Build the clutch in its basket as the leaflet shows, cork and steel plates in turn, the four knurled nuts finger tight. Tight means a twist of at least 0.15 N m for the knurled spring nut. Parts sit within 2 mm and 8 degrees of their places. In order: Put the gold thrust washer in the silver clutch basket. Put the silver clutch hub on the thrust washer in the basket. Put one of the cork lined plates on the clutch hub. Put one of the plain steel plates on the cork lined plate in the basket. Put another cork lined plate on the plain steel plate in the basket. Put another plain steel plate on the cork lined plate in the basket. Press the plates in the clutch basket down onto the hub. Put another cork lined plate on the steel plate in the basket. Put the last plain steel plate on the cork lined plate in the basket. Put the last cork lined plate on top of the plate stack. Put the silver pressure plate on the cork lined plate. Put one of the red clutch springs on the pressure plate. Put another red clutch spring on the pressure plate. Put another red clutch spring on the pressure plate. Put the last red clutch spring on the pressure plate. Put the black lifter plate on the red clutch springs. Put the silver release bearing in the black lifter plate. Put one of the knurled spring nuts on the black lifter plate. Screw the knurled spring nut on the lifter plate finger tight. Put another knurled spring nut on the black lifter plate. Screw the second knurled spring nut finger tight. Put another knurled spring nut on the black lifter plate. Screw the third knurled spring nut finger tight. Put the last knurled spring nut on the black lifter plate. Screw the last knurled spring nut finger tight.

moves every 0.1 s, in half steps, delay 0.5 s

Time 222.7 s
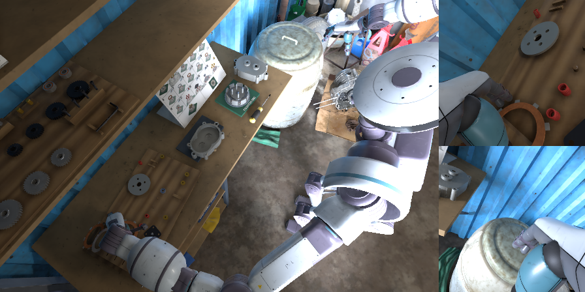C564 R643758515500600500432500573119t521486652i530630654m506630655e726626444 L383786286490597478560488421119t522514652i533370653m509370655e503725228

L500504500t500499500
hold
Li500501500
hold
Lt501498501
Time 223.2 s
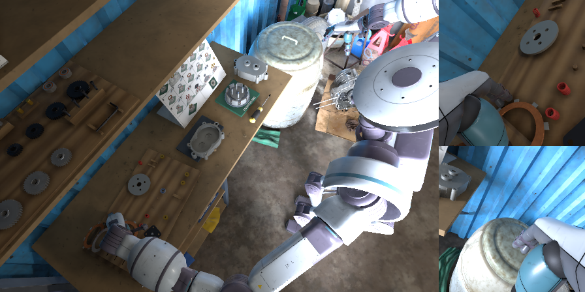C564 R643758515500600500432500573119t521486652i530630654m506630655e726626444 L383786286490597478560488421119t521514652i533370653m509370655e503725228

Lt501489502i500506501m500504500
Li500509501m500505500
Li500509502m500505500
Lt501492501i500508501m500505500
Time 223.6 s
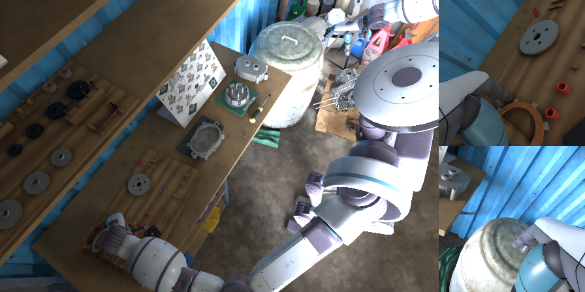C564 R643758515500600500432500573119t521486652i530630654m506630655e727626444 L383787286490597478560488421119t521515651i533370653m509370655e503725228

Lt501492501i501507501m500505500
Lm500505500
Lt501497501i501505500m500499500
Li500505500m500499500
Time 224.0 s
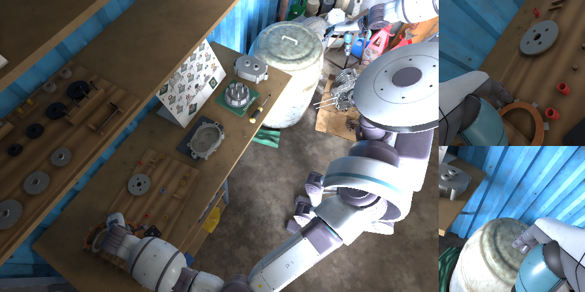C564 R643758515500600500432500573119t521486652i530630654m506630655e727626444 L383786286490597478560488421113t521508652i533375654m509374655e503725228

Li500505500
Lt501495501i500501500m500501500
Lt501490502i500503501m500503500
Lt501486502i500505501m500505500
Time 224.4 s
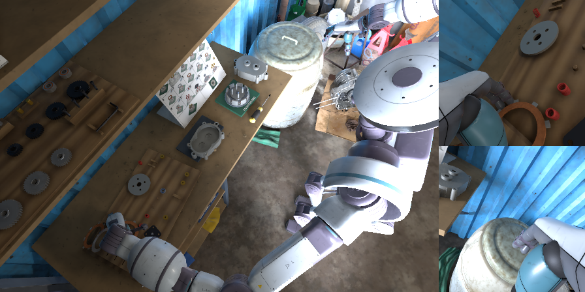C564 R643758515500600500432500573119t521486652i530630654m506630655e727626444 L383786286490597478560488421107t521506652i533380655m509377654e503725228

L500504498t501485502i500507501m500506500
L498498498
L498490500
L498478500
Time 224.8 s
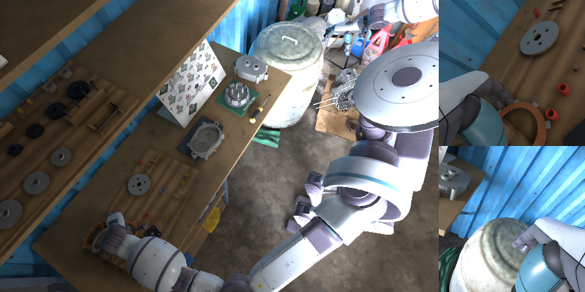C564 R643758515500600500432500573119t521486652i530630654m506630655e727626444 L383786287490597478560488421107t520507653i534382654m509376654e503725228

L500466500
L502462500
L502470502
L500484500
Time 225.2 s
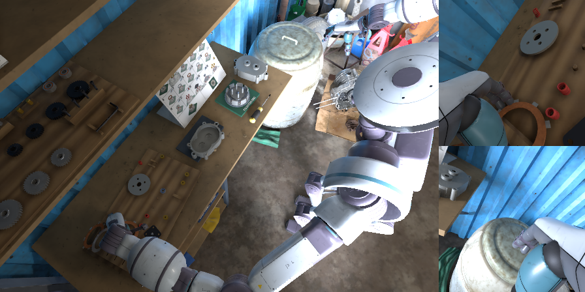C564 R643758515500600500432500573119t521486652i530630654m506630655e726626444 L383786286491597477560487421104t521505653i534382654m510378654e503725228

hold
hold
hold
L500478500
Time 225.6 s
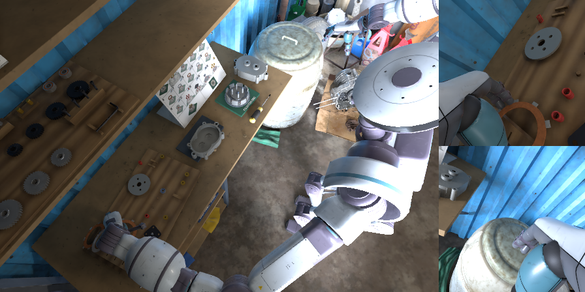C564 R643758515500600500432500573119t521486652i530630654m506630655e726625444 L383779286490597478560488421104t521504653i534382654m510378654e503723228

L500454500
L500434500
L505432503e495474497
L518436523e497476494
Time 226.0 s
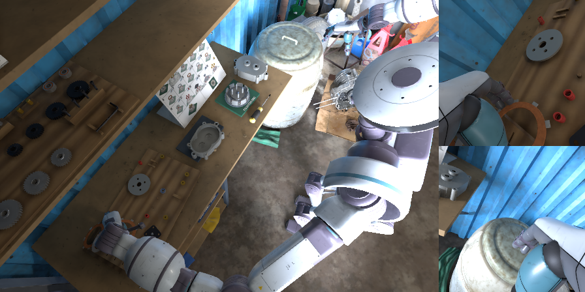C564 R643758515500600500432500573119t521486652i530630654m506630655e726626444 L383778286490597478560488421104t521504653i534382654m510378654e503722227

L535450548502500498500e504484491
L552468574504502497500e503494493
L561478589e505496493
L568488593504502497500
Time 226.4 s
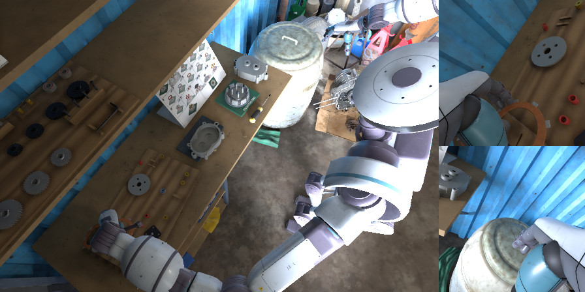C564 R643758515500600500432500573119t521486652i530630654m506630655e726625444 L383768286490597478560488421104t521504653i534382654m510378654e502720227

L568490593506504497500
L568496593507504495500
L568498595507502495500
L568498595507502495500
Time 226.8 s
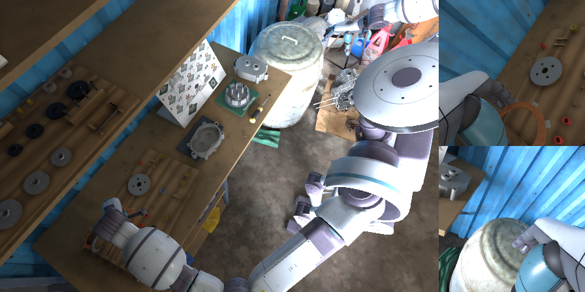C564 R643758515500600500432500573119t521486652i530630654m506630655e726625444 L389760295491597479559489420104t521504653i534382654m510378654e502717226

L568498595506504497500e489508518
L568498595506502497500e487506521
L568500595506502497500
L568502595505502495500
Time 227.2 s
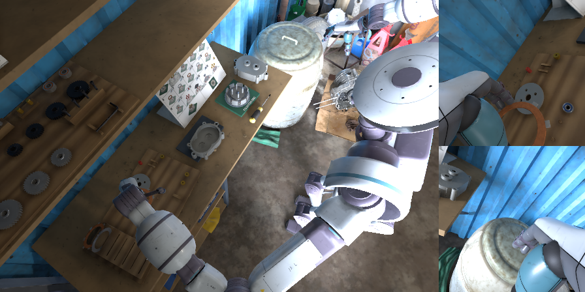C564 R643758515500600500432500573119t521486652i530630654m506630655e726625444 L405757317492598483557490419104t521504653i534382654m510378654e503718226

L568502593506502497500
L568500595506502497500
L568500593504504497500e478514545
L568498595504504497500e476512549
